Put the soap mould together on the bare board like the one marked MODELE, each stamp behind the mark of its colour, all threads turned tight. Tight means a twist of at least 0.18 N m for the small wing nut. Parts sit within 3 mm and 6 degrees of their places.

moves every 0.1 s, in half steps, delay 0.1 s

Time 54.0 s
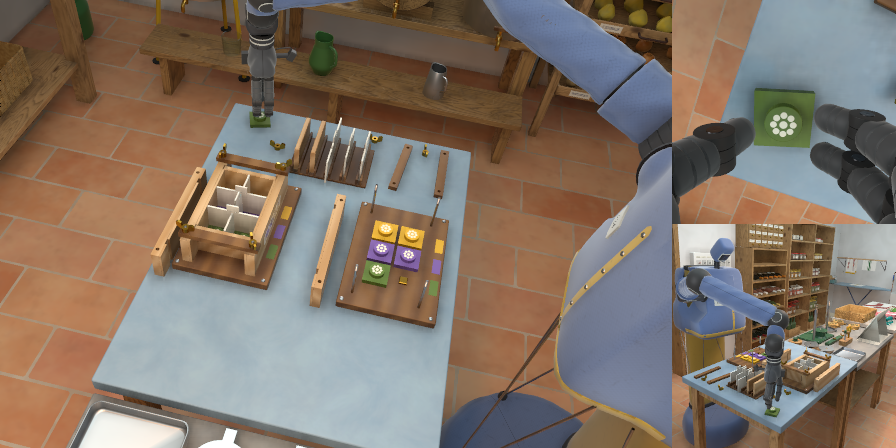C548 R474767587500600499513499401041t500468677i515531678m485531678e581653568

hold
hold
R497516493
R496530491e480550496
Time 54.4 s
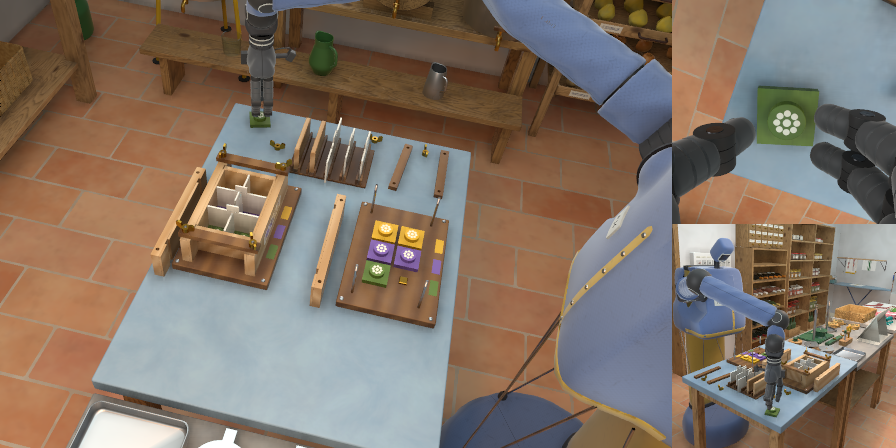C548 R473768587499600500513500401041t500468677i515531678m485531678e581653568

R497536493
R500530498
R503514496
hold
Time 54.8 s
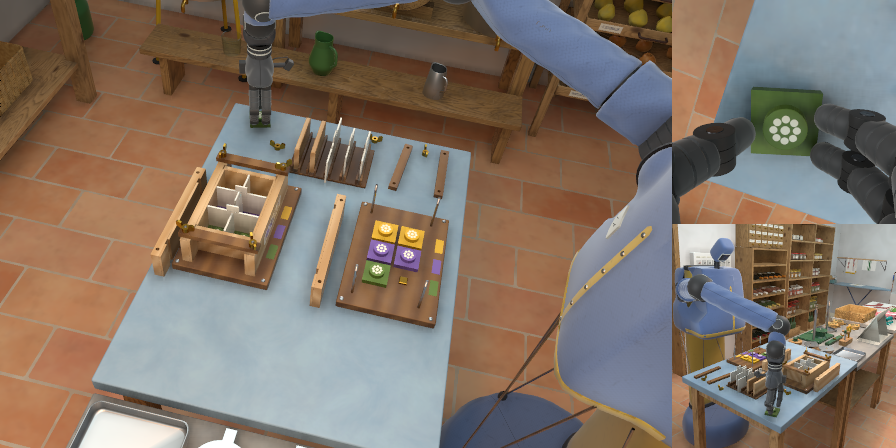C548 R472775586500600500513500401041t500468677i515530678m485531678e580659569

R503498496
hold
Rt500505500i500495500m500496500
Rm500495500
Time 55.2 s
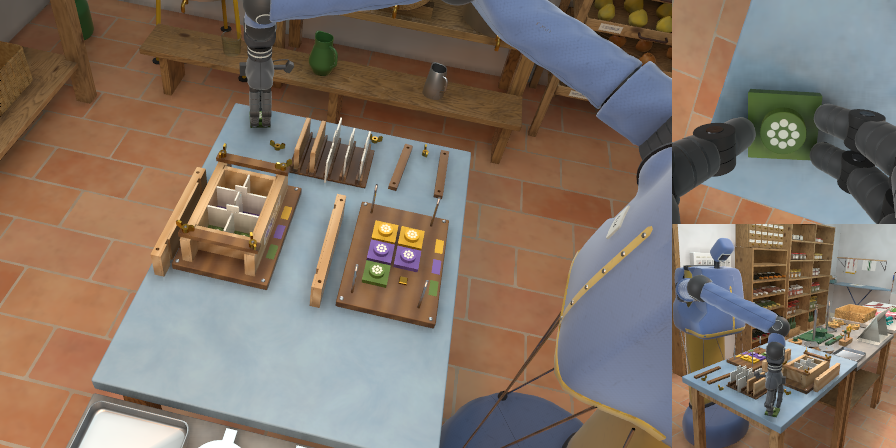C548 R472775586499600500513500401041t500468677i515531678m485531678e580660569

Rt500505500i500494500m500495500
Rt500506500i500494500m500495500
Rt500501500i500494500m500499500
Rt500502499i500498499
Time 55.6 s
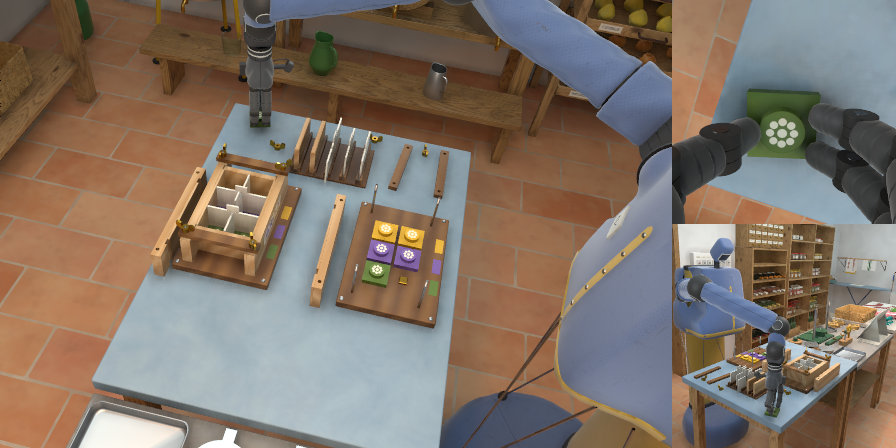C548 R472775586499600500513500401033t500471677i515527679m485527679e580659569

Rt500504498i500496498m500496498
Rt500508497i500494498m500494498
R503496496t500510497i500492498m500493498
R505480495
R509462485
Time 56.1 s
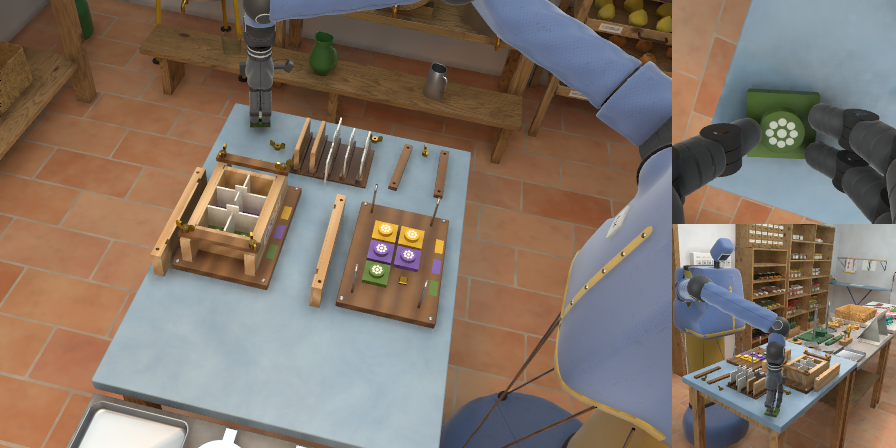C548 R473774586500600500513500401032t500473676i515527679m485527678e580659569

R526442462500502500500
R545430436500504500500
R560426414500506500500
R566428403500508498500e546450525
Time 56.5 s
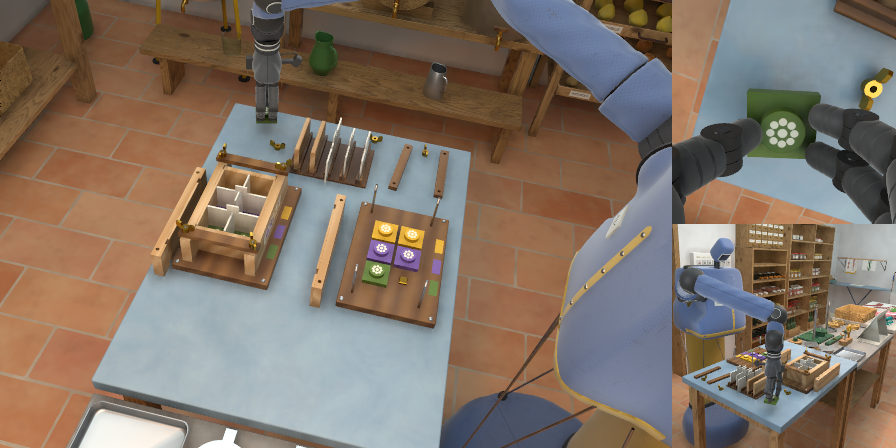C548 R481761575499600501511501401032t500473676i515527679m485527678e590648575

R567438397498508498500e539456518
R568446393498508498500e536462515
R573462390498508498500e532468512
R575474386498508498500e528458503
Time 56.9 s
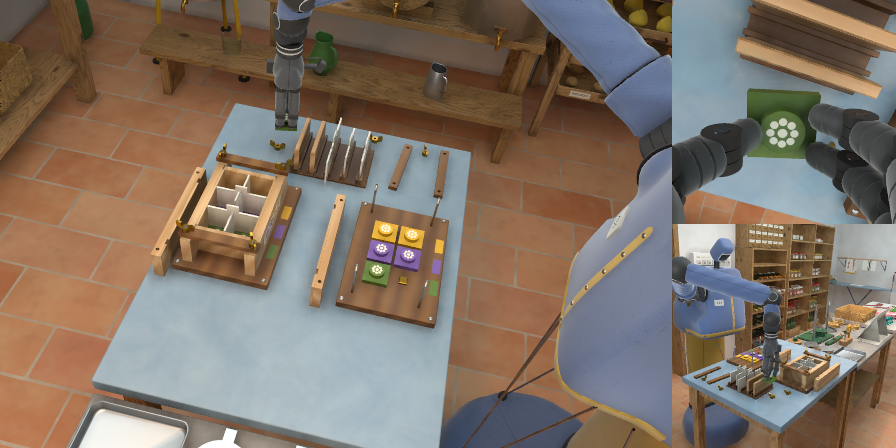C548 R495750553498600501505502400032t500473676i515527679m485527678e599638580

R578490385498508498500e520470502
R578494385496508497500e513486505
R578500383496508497500e507500505
R576500385498508498500e502502502
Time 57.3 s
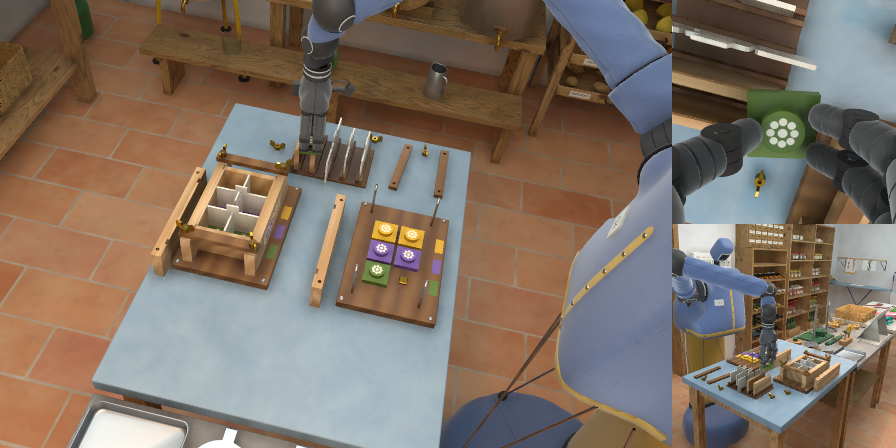C548 R513750527499600501498501400032t500473676i515527679m485527678e604633581

R578500383498508498500e495502497
R576500385498508498500e489500492
R576506385498508498500e484502489
R576510383498508498500e476506485
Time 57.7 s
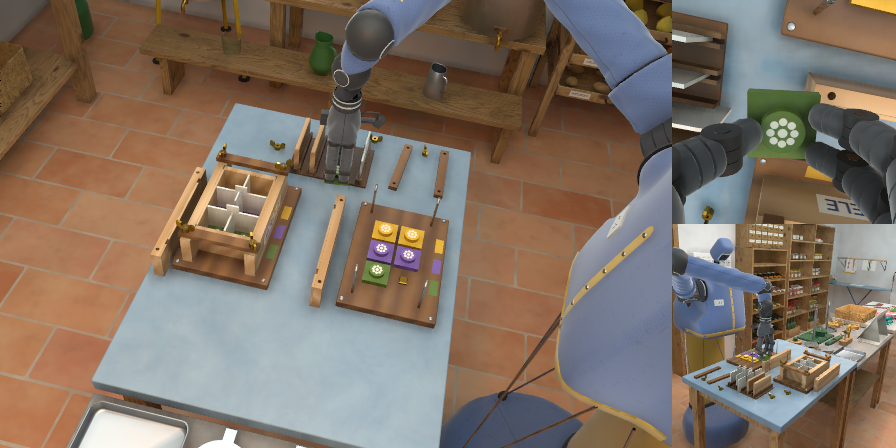C548 R529751504498600502492502400032t500473676i515527679m485527678e602632579

R576514385496508497500e470508478
R578520385498508498500e462510474
R576524385498508498500e454512464
R576524385498510498500e449512459
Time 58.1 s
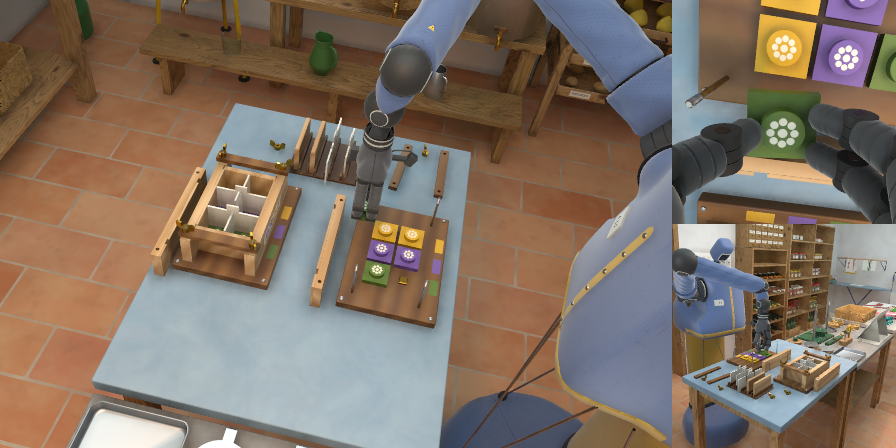C548 R542754484498600501487501401032t500473676i515527679m485527678e594632572

R575522386498510498500e445510448
R575522388498508500500e442512442
R564530403498506500500e444520444
R552534423498504498500e448526453
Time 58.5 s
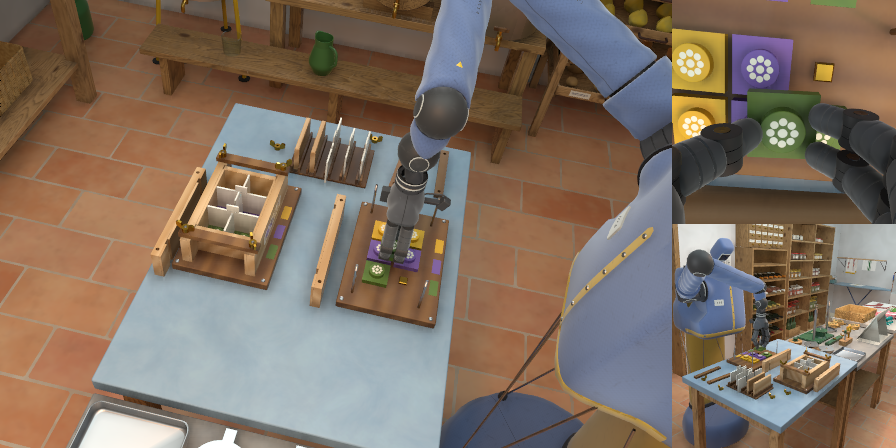C548 R557760462498600501481501402032t500473676i515527679m485527678e582634559

R529534455498504498500e465528471
R514530480
R503518495
hold
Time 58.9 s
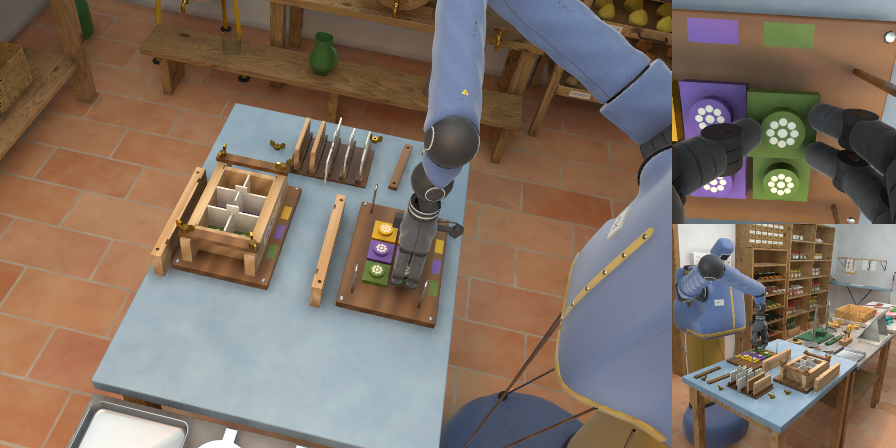C548 R561766456499600501479501402032t500473676i515527679m485527678e576638554

hold
hold
hold
R502506498498500502500
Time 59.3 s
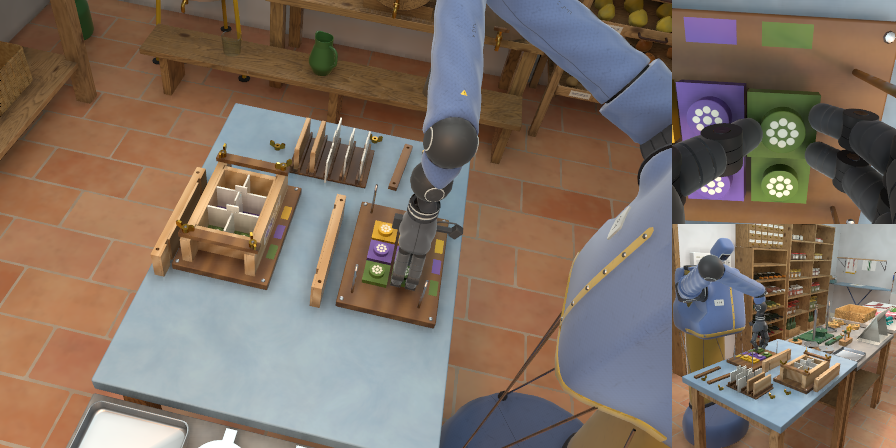C548 R561766456499600501479500402032t500473676i515527679m485527678e576638554

R502512498
R502514498
R501510496
R501510496
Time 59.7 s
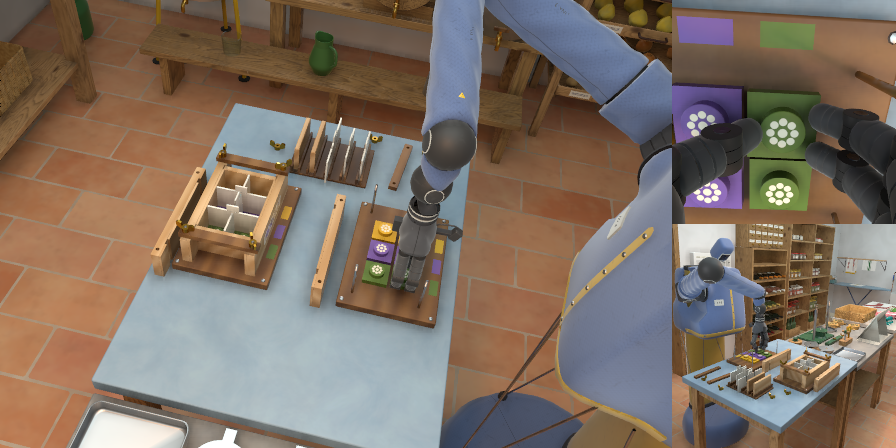C548 R561769456499600499479499402032t500473676i515527679m485527678e575641555

R500508498
hold
hold
R500502498t500507498i500493498m500494498
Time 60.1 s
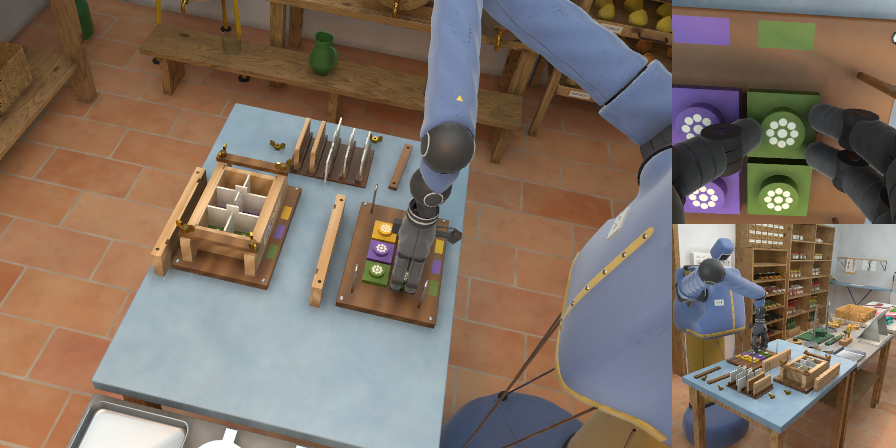C548 R561770456499600499479499402032t500473676i515527678m485527678e575642555

Rt500503499i500497499m500497499
Rt500498500i500502500m500502500
Rt500496500i500503500m500503500
Rt500496500i500504500m500503500
Rt500496500i500504500
R502500498t500496501
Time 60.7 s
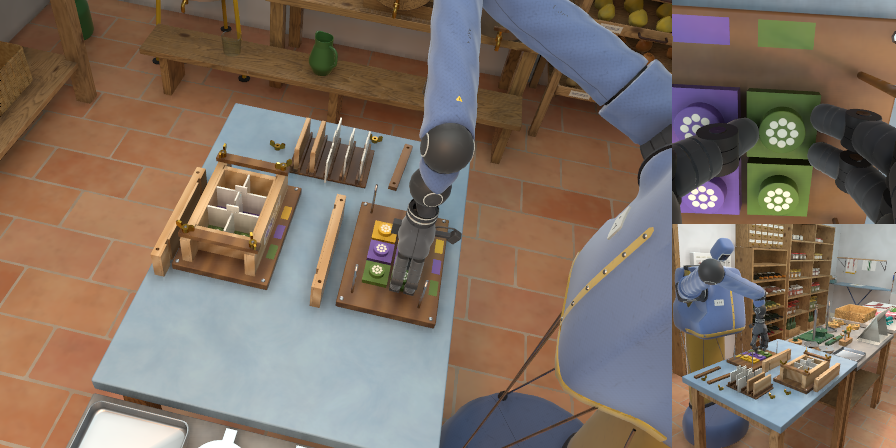C548 R561770456499600499479499402038t500470676i515530678m485530678e575642555

hold
R502490498i500499500
R502476498t500496501i500499500
R490464508500486500500
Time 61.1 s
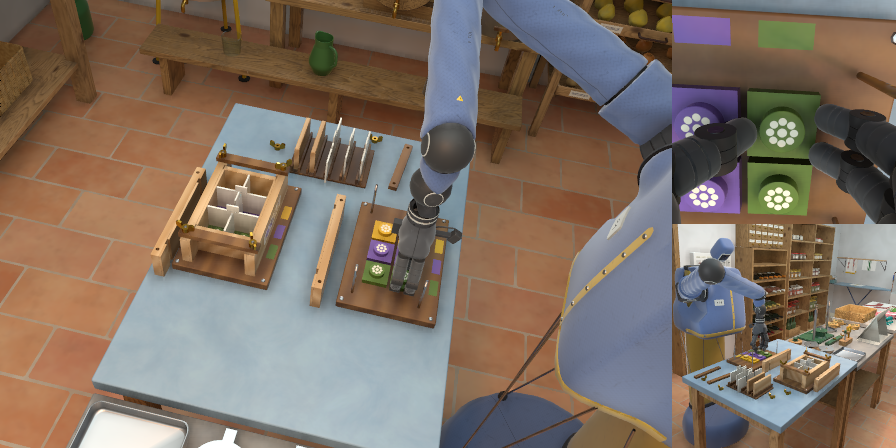C548 R561768456499600499479499402041t500467677i515530678m485530678e576641555

R471456525500462500500t500501500e533470527
R454460538500442500500e542454527
R444470546500432500500e540456524
R439476549500428500500e534472523
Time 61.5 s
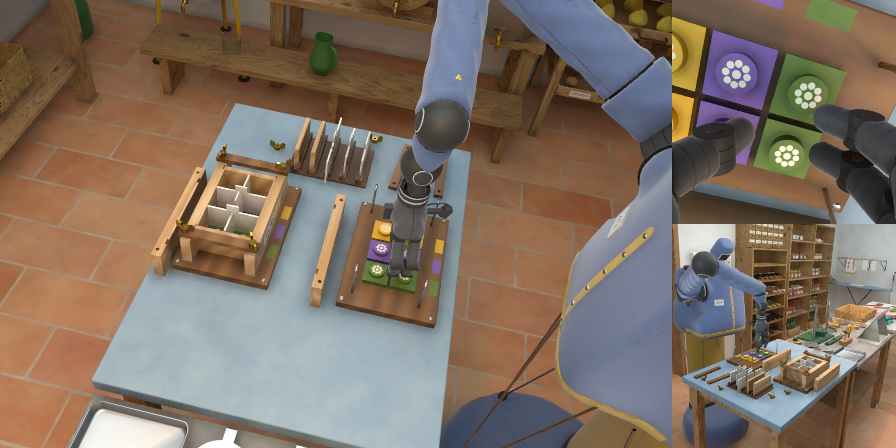C548 R553761464499600499516499401040t500468677i515530678m485530678e583632560

R439478551502424500500e528482522
R439478553502422500500e525484517
R437478553502422500500e522482512
R437478553502422500500e518482510
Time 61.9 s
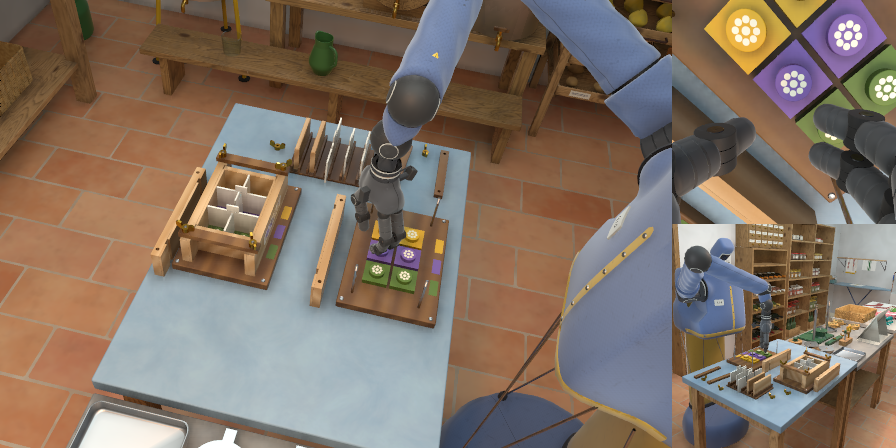C548 R539757475500600499565499424040t500468677i515530678m485530678e588628563

R439478551502422502500e517482505
R441478550502426502500e514480501
R448482545502434502500e511484498
R461486531502452502500e506488499
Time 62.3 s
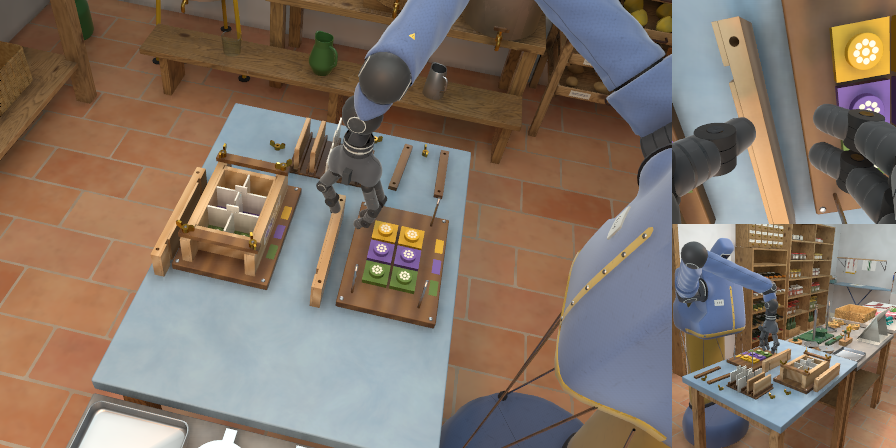C548 R527753486500600499595499468040t500468677i515530678m485530678e592623563

R478490518502470502500
R491494506502486502500
hold
R500498498
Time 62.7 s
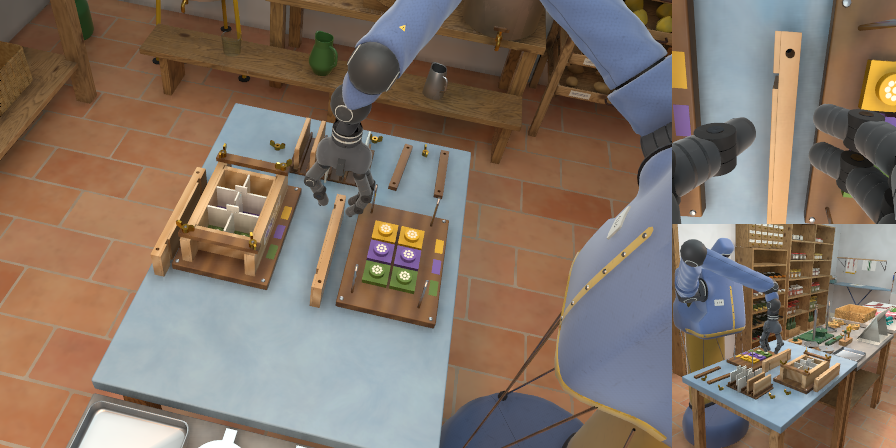C548 R523752489499600500598500481040t500468677i515530678m485530678e592622563

R500498498500500500500
hold
hold
R499502484t500502500i500499500m500499500
R496508469t500505498i500497499m500497499
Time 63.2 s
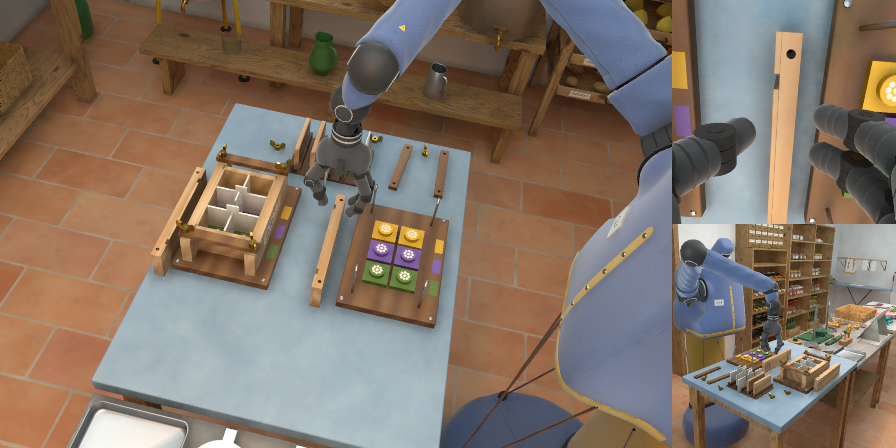C548 R523752489500600500598500481040t500468677i515530678m485530678e591622563

R492518449t500503500i500498500m500498500
R488526436t500503499i500498499m500498499
R488534436502500500500t500499500i500501500m500501500e452522456
R490538447t500499500i500499500m500499500e457524461
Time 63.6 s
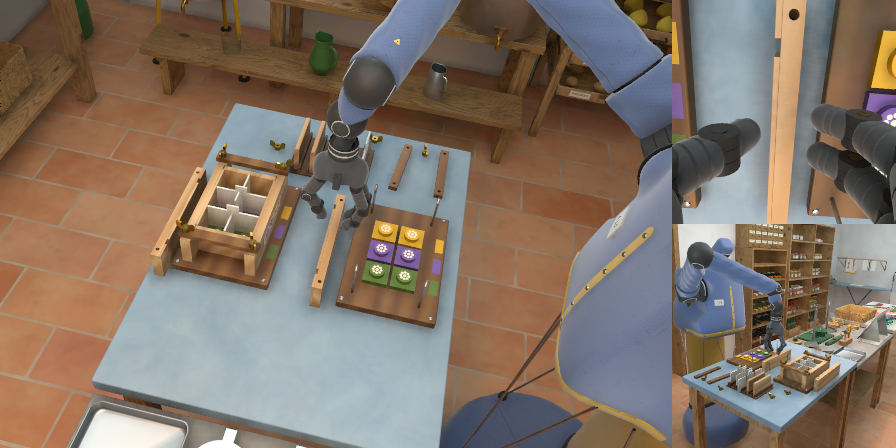C548 R521758477500600500598500481034t500472676i515528677m485528677e583626555

R496536469500500500500e470526478
R500530488
R502526498
R502522500
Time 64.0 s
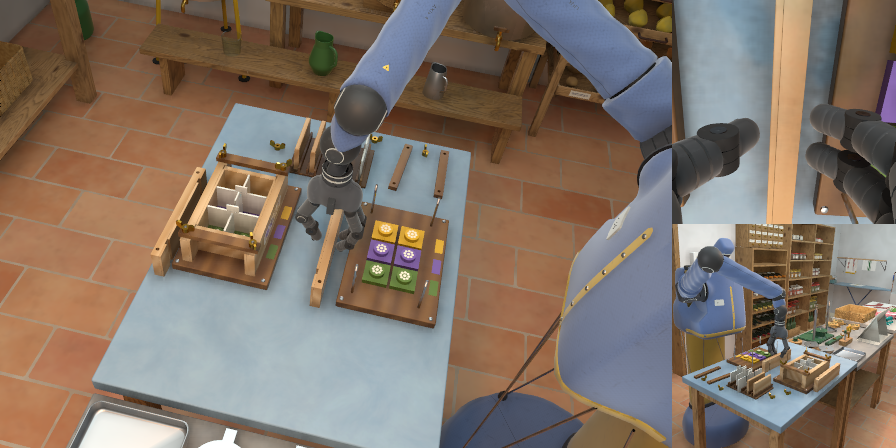C548 R520765473500600500598500481034t500471676i515527678m485527678e578630552

R500512498
hold
hold
hold
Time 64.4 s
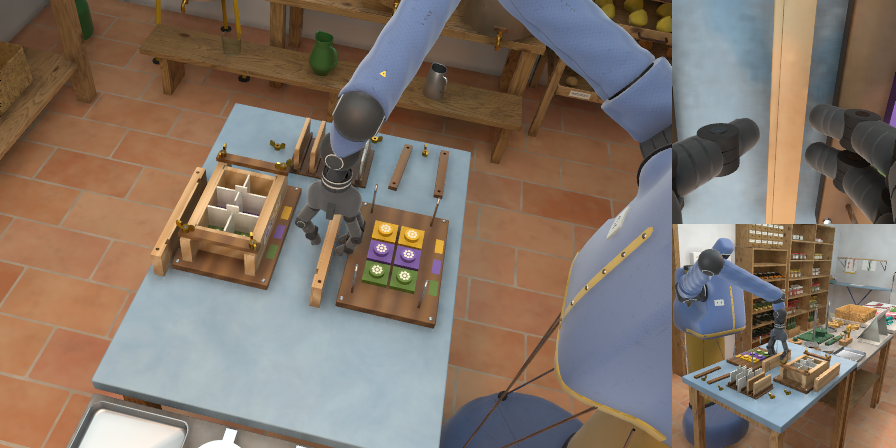C548 R520767473500600500598500481034t500471676i515527678m485527678e578631552

Rt500503500i500497500m500497500
Rt500504500i500496500m500496500
Rm500496500
Rt500504500i500496500m500496500
Rt500504500i500496500m500496500
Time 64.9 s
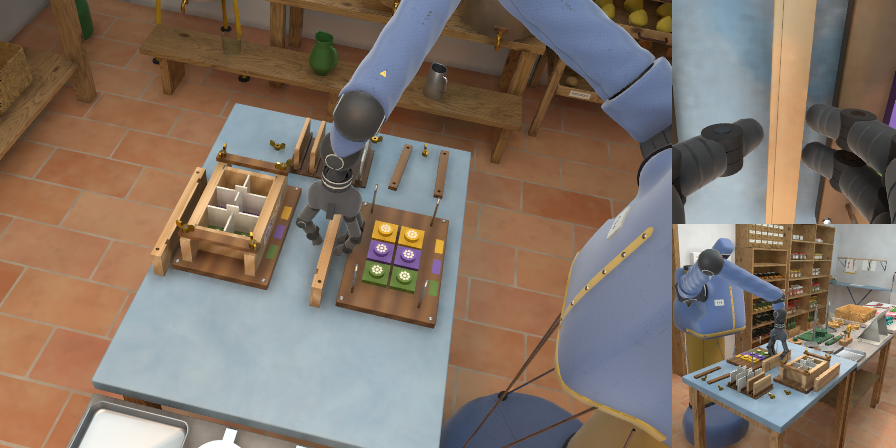C548 R520767473500600500598500481027t500474676i515524678m485524678e578631552

Rt500504500i500496500m500496500
Rt500504500i500496500m500496500
Rt500504500i500496500m500499500
Rt500502499i500499499m500498499
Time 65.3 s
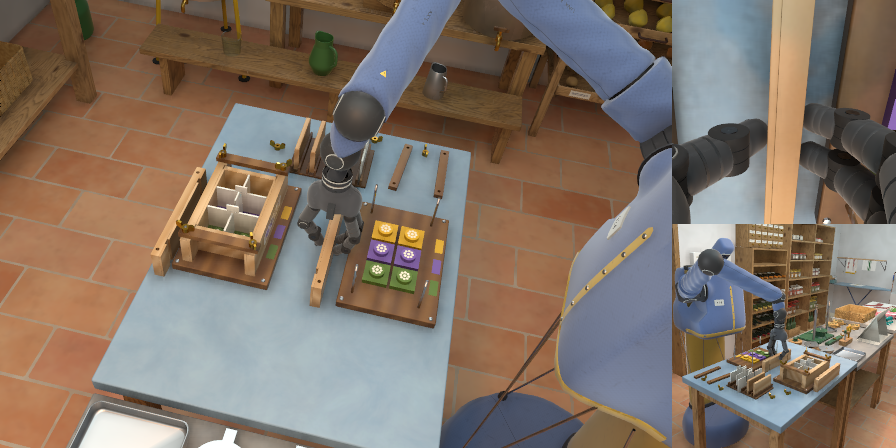C548 R520767473500600500598500481019t500479677i515520678m485521678e578631552

Rt500507497i500494498m500494498
Rt500512495i500490496m500489496
Rt500514494i500489496m500488496
R500494498t500514495i500489496
R503480496
R507460497
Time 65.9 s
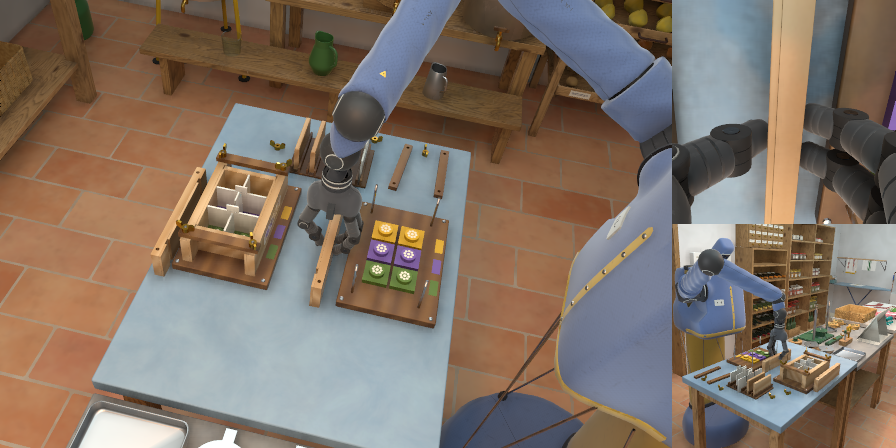C548 R520767473500600500598500481017t500480676i515519677m485519678e578631552

R517430495
R529404496e539442508
R542388494e549432508
R551384492e557432511
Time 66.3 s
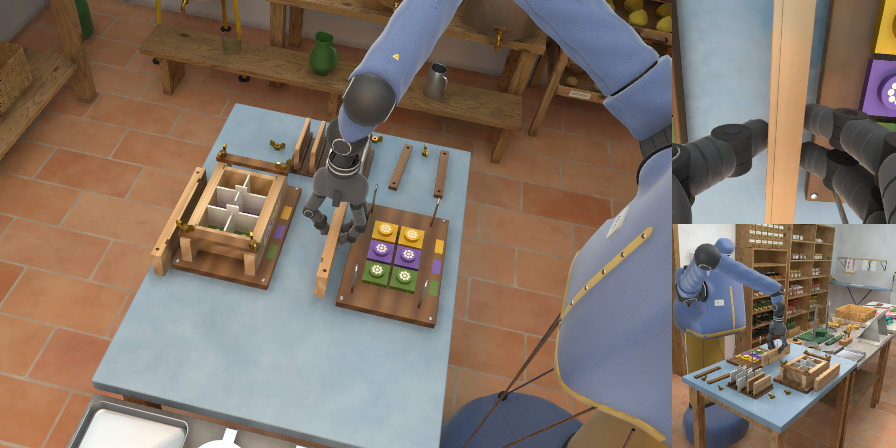C548 R524752473499600500598501481017t500480676i515519677m485519678e586620554

R569396491e560442518
R590412489e562450525
R610444489500502498500e557466532
R622470490e550480534
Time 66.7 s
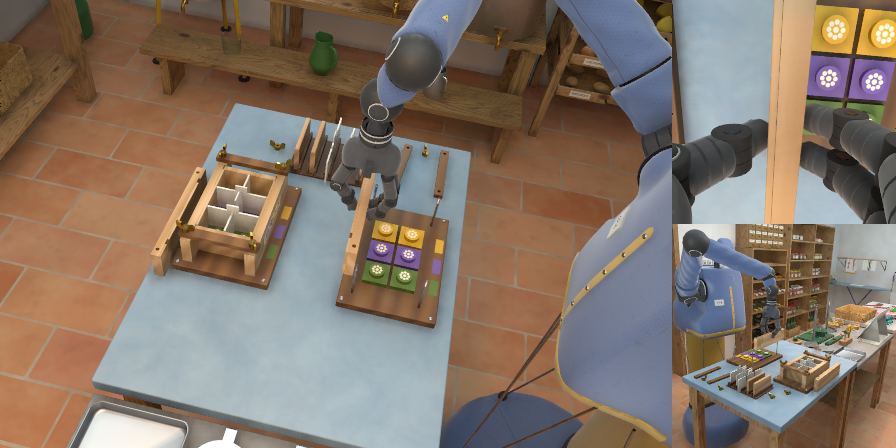C548 R540732471499600500598501481017t500480676i515519677m485519678e599608559

R627490488e544490533
R625500488e537494530
R606510488e526500523
R584520490500502498500e512506521
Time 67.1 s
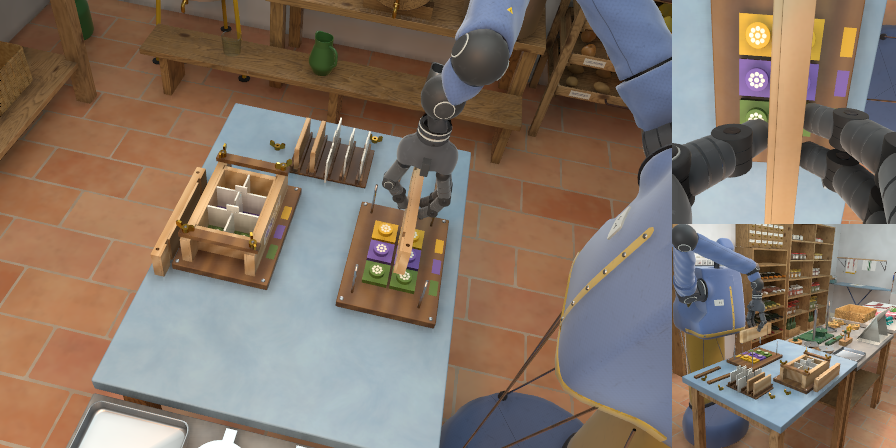C548 R568731470498600501598502480017t500480676i515519677m485519678e607606564

R549526491e496516511
R522524494e488520510
R505516497e492516509
Re500508508
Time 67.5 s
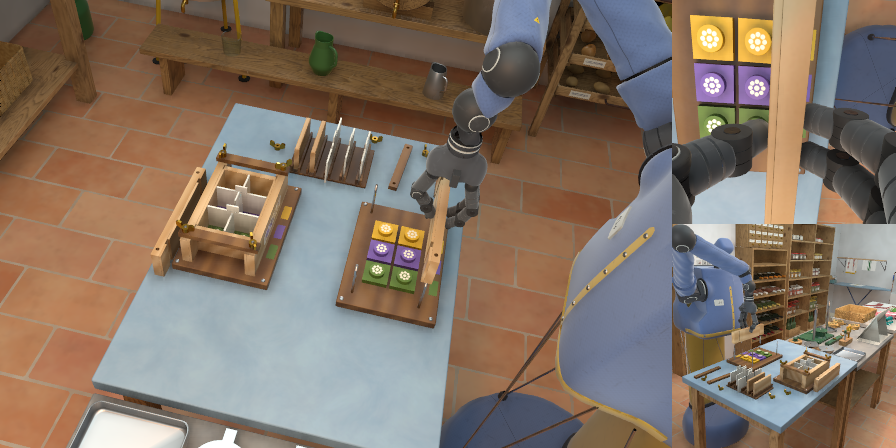C548 R574736469499600501598501479017t500480676i515519677m485519678e605608565

hold
hold
hold
hold
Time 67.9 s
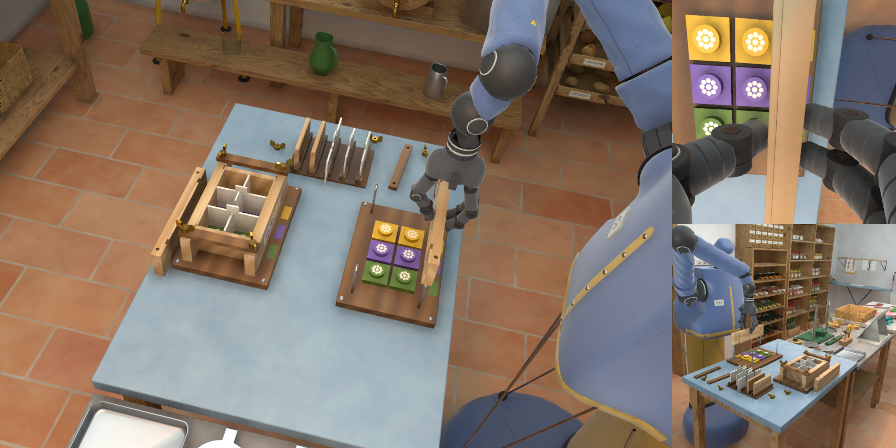C548 R574737469499600500598501479017t500480676i515519677m485519678e606608565

R498498498498498500500
R498500498
R500506498
R500510498
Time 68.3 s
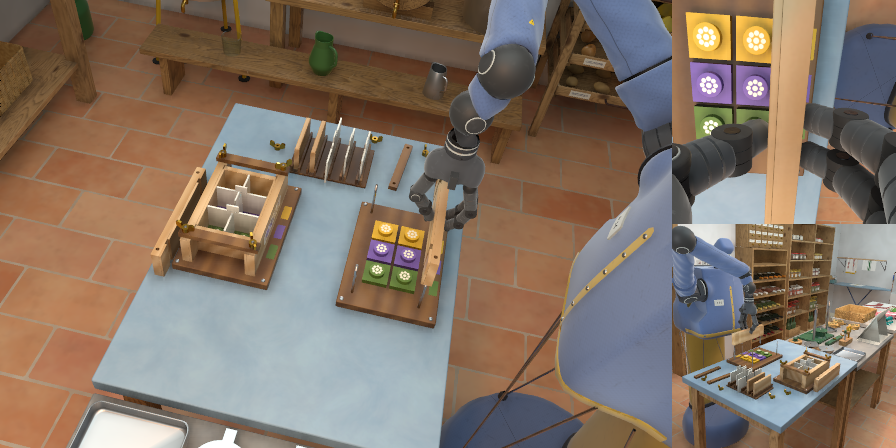C548 R574737469500600499598500480017t500480676i515519677m485519678e605610565

R501512496
R501510496
hold
hold
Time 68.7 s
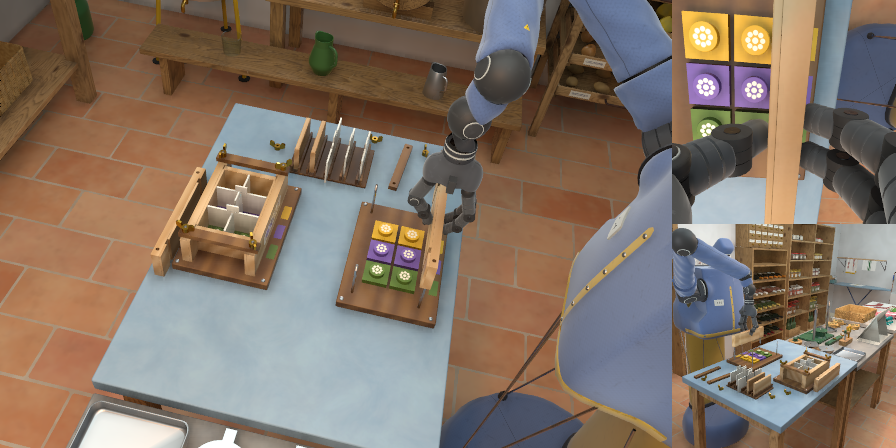C548 R574740469500600499598500480017t500480676i515519677m485519678e604611565

hold
hold
R500522498e487516502
R500544498e473530501
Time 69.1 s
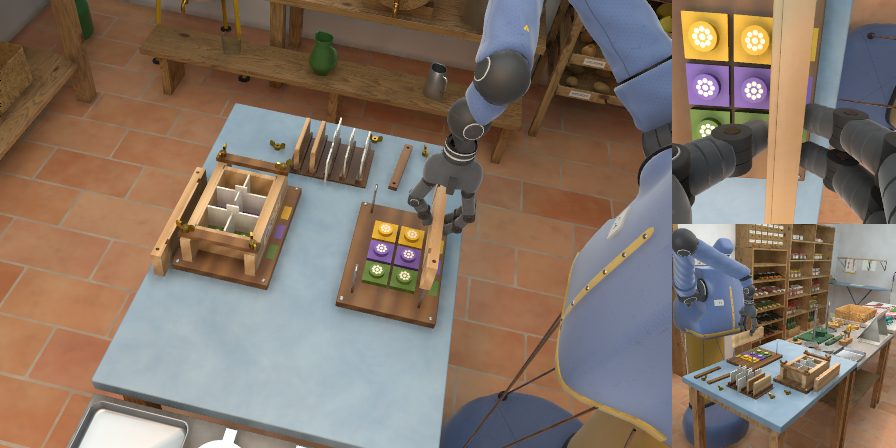C548 R574743469500600500598500480017t500480676i515519677m485519678e603612565

R500536498e479528502
R500510498e497512505
R503496496500500500500e503504507
Re503504507
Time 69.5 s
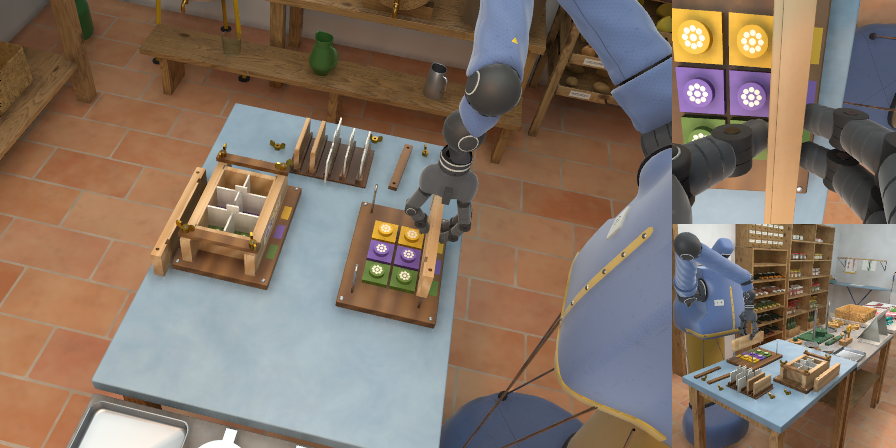C548 R574747469500600500598500480017t500480676i515519677m485519678e600615565

hold
hold
R503508496
R505520497
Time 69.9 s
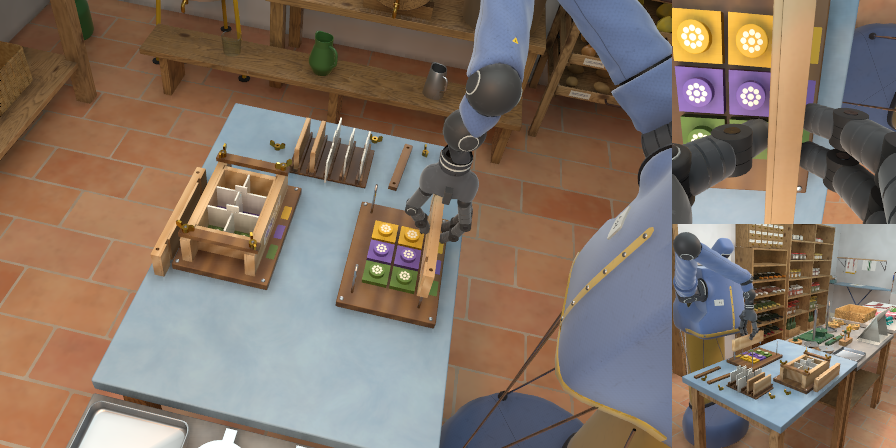C548 R574748469500600499598500480017t500480676i515519677m485519678e599616565

R503532496
R500536498e481526502
R500538498e480528500
R503536496e479530502
